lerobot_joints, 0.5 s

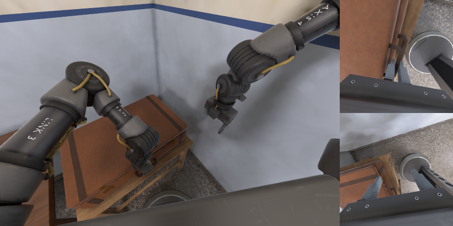R joints 138 25 -146 136 -40 12 69, 394 -247 337, 0 1 -100, -90 -43 0, 81. L joints 95 -8 -127 130 -67 -23 164, 328 89 149, 16 8 -98, -85 -49 -18, 10. Torso joints 719. Base. Head -9 49. Camera 127 -12 752, 65 -10 -75, -15 -99 0
{"right_j1.pos": 137.9, "right_j2.pos": 25.2, "right_j3.pos": -145.7, "right_j4.pos": 135.6, "right_j5.pos": -40.3, "right_j6.pos": 11.9, "right_j7.pos": 68.8, "right_grip.pos": 73, "left_j1.pos": 94.5, "left_j2.pos": -7.6, "left_j3.pos": -126.7, "left_j4.pos": 130.3, "left_j5.pos": -67.3, "left_j6.pos": -22.8, "left_j7.pos": 164.0, "left_grip.pos": 9, "t1.pos": 719.1, "forward.pos": 0.0, "left.pos": 0.0, "turn_left.pos": 0.0, "pan.pos": -8.6, "tilt.pos": 48.8}

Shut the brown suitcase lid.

{"right_j1.pos": 138.3, "right_j2.pos": 25.2, "right_j3.pos": -145.6, "right_j4.pos": 135.6, "right_j5.pos": -40.3, "right_j6.pos": 12.3, "right_j7.pos": 68.8, "right_grip.pos": 73, "left_j1.pos": 93.1, "left_j2.pos": -6.6, "left_j3.pos": -125.9, "left_j4.pos": 129.9, "left_j5.pos": -68.7, "left_j6.pos": -23.0, "left_j7.pos": 162.7, "left_grip.pos": 6, "t1.pos": 717.1, "forward.pos": 0.0, "left.pos": 0.0, "turn_left.pos": 0.0, "pan.pos": -8.6, "tilt.pos": 48.8}
